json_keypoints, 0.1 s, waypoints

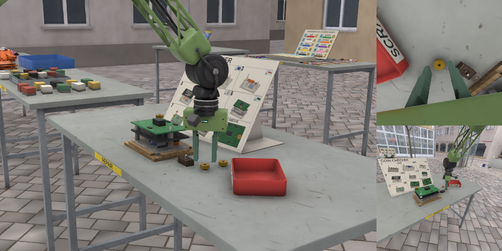R 887 -139 874, 0 0 -100, -75 66 0, 37. Base. Camera 263 -1069 1245, 51 83 -24, 85 -52 0
{"arm": {"points": [888.0, -139.6, 993.9, 908.7, -158.2, 873.8, 866.2, -120.7, 874.1]}, "base": [0.0, 0.0, 0.000]}

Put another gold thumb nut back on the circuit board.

{"arm": {"points": [888.2, -139.8, 993.9, 909.2, -158.4, 873.9, 866.5, -121.1, 874.0]}, "base": [0.1, 0.3, 0.000]}
